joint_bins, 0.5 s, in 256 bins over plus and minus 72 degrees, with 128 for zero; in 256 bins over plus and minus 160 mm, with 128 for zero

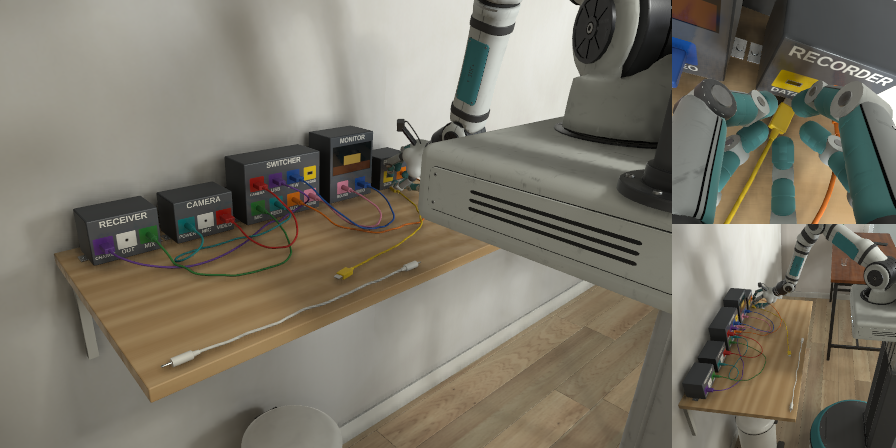R joints 34 59 100 145 37 -46, 683 -315 969, 81 -13 -57, -41 -82 -40, 26, tips 0 -21 146, 21 -6 146, 12 17 147, -13 16 147, -19 -6 147. Torso joints 862. Base. Camera -161 588 1336, 71 -59 -38, -63 -77 1

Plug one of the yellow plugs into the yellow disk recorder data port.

125 127 125 132 115 123 43 128 128 128 127 127 129 129 128 128 128 128 128 128 128 128 128 128 128 128
